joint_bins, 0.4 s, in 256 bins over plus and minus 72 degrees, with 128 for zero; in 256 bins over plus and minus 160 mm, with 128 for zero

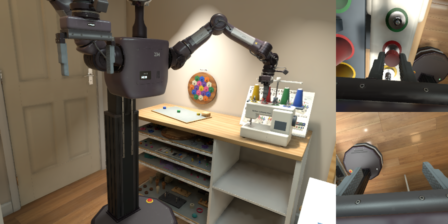R joints -2 143 5 96 -84 53 103, 399 -433 1201, 0 0 -100, 0 -100 0, 110. L joints -29 140 -25 77 -31 53 -57, 431 625 1020, 0 0 -100, 21 -98 0, 25. Torso joints 717. Base. Camera 959 -711 1251, -68 69 -25, 71 71 3

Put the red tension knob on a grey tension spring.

128 128 128 128 128 128 128 255 127 129 127 127 131 129 49 52 128 128 128 128
